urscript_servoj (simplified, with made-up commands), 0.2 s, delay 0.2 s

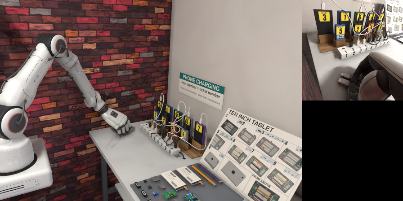R joints -39 41 105 115 -41 -6, 641 322 -1, 29 31 -91, 64 -76 -6, 0, tips 25 57 155, 27 77 157, 9 62 105, -14 57 94, -31 55 84. Torso joints 568. Base. Camera 134 -944 662, 46 83 -32, 88 -48 3
servoj([-0.6844, 0.7089, 1.8331, 2.0089, -0.7099, -0.1114])
rq_move(255)
set_thumb([0.025, 0.057, 0.155])
set_index([0.027, 0.077, 0.157])
set_middle([0.009, 0.062, 0.105])
set_ring([-0.014, 0.057, 0.094])
set_little([-0.031, 0.055, 0.084])
set_torso([0.568])
set_base([0.000, 0.000, 0.0000])

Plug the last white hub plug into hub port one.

servoj([-0.6837, 0.7060, 1.8350, 2.0118, -0.7084, -0.1157])
set_thumb([0.025, 0.062, 0.152])
set_index([0.027, 0.071, 0.155])
set_middle([0.009, 0.061, 0.100])
set_ring([-0.014, 0.057, 0.090])
set_little([-0.030, 0.056, 0.081])
